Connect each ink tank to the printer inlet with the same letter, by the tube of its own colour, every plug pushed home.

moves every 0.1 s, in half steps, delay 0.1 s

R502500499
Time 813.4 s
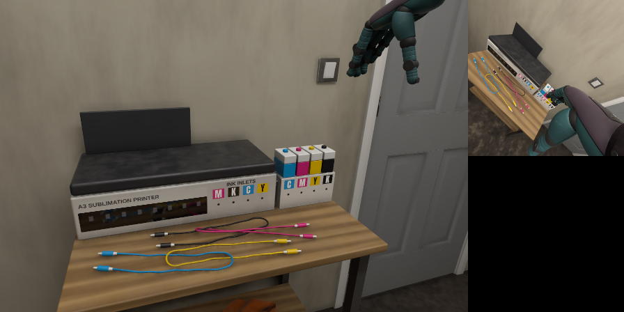C521 R565514391500600500452500588096t515488623i521606624m504606625r487607622l472604602e593453281

B504502500
B513508500
B525516500
B537524500
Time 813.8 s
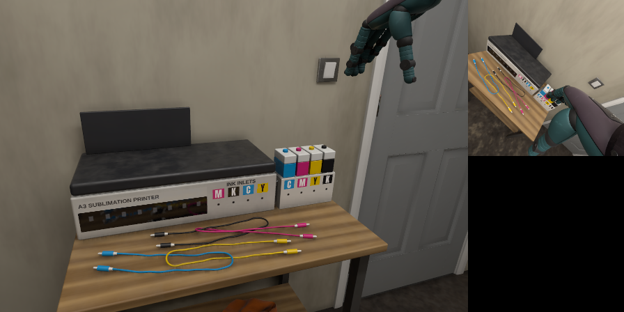C521 R562514392500600500452500588096t515488623i521606624m504606625r487607622l472604602e591453282

B546529500
B551533500
B552533500
B549532500
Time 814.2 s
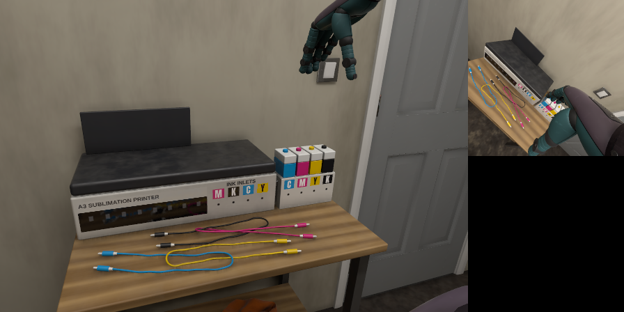C521 R541514404500600500452500588096t515488623i521606624m504606625r487607622l472604602e573453293

B543527500
B534522500
B523515500
B511507500
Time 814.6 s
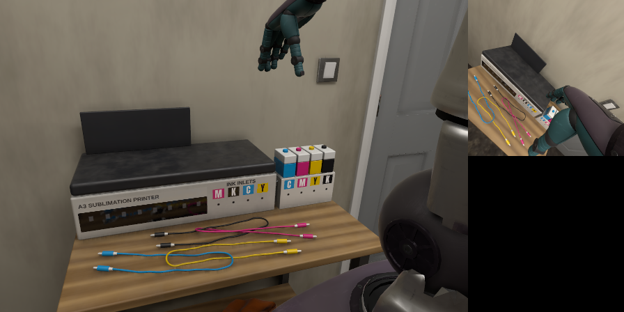C521 R523514414501600500452500588096t515488623i521606624m504606625r487607622l472604602e554453303

hold
hold
hold
hold
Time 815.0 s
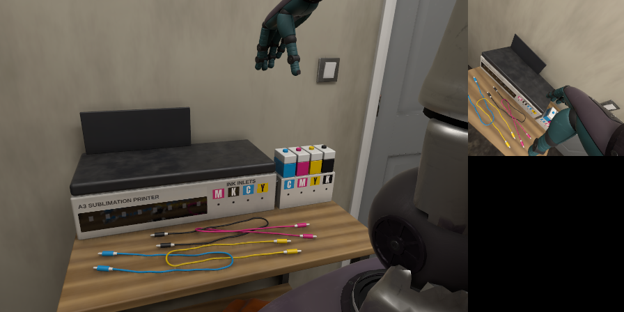C521 R523514414500600500452500588096t515488623i521606624m504606625r487607622l472604602e551454304

hold
hold
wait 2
Ri499500500m500495500r500499500
Ri497500500m500471496r500482501l500495503
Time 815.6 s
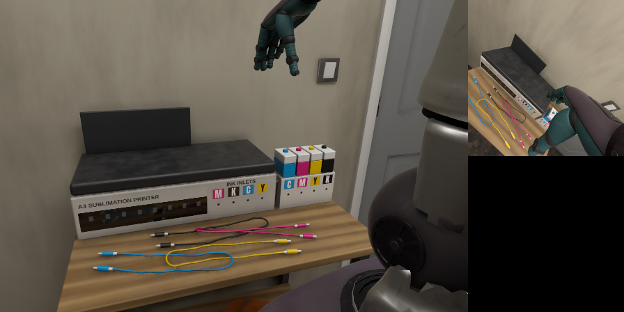C521 R522514414500600500452500588096t515488623i521606624m504606625r487607622l472604602e551453305

Ri495500500m501447477r501452490l503467506
Rm502448460r502438461l507440489
Ri497500500m502470456r502457450l507444460
Rl502472455
